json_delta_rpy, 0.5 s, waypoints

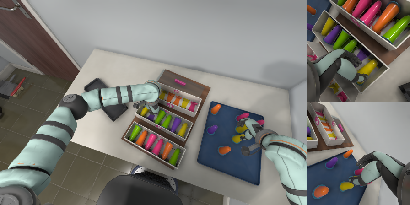R 467 -300 172, 0 0 -100, 98 21 0, 38, tips 13 14 105, 18 65 105, 3 65 106. L 491 124 56, 12 58 -81, 19 78 59, 34, tips 12 -16 105, 18 -62 106, 3 -62 105. Base. Camera 237 -29 760, 39 17 -91, 31 -95 -5

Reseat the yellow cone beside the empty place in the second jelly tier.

{"right": {"position": {"x": 0.1, "y": -0.1, "z": -0.1}, "grip": 0.48, "thumb": {"thumb_x": 0.1, "thumb_y": -0.7, "thumb_z": 0.0}, "index": {"index_x": 0.0, "index_y": 0.1, "index_z": 0.0}, "middle": {"middle_x": 0.0, "middle_y": 0.1, "middle_z": 0.0}}, "left": {"position": {"x": 2.2, "y": 8.6, "z": -12.9}, "rotation": {"roll": -0.1, "pitch": -0.1, "yaw": 0.0}, "thumb": {"thumb_x": 0.2, "thumb_y": 0.0, "thumb_z": 0.0}, "index": {"index_x": 0.0, "index_y": 0.1, "index_z": 0.0}, "middle": {"middle_x": 0.0, "middle_y": -0.8, "middle_z": 0.5}}, "base": {"forward": 0.1, "left": -0.1, "turn_left": 0.0}}
